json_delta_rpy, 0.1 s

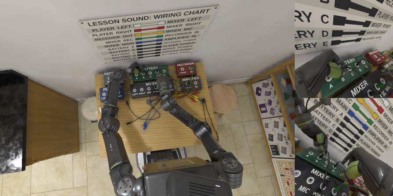R 580 -9 968, 49 1 -87, 87 0 49, 6, tips 15 32 124, 16 62 126, 6 44 74, -10 40 66, -21 39 60. L 668 74 917, -21 -73 -65, -97 21 9, 0, tips 14 -39 125, 17 -51 126, 7 -45 65, -10 -43 58, -22 -41 53. Base. Camera 255 104 1965, 21 -3 -98, -14 -99 0

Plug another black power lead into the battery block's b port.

{"left": {"position": {"x": 0.8, "y": 1.8, "z": 0.6}, "rotation": {"roll": 3.0, "pitch": -2.1, "yaw": -0.3}, "thumb": {"thumb_x": 0.0, "thumb_y": -1.3, "thumb_z": -1.0}, "index": {"index_x": 0.0, "index_y": 1.4, "index_z": -1.0}}}
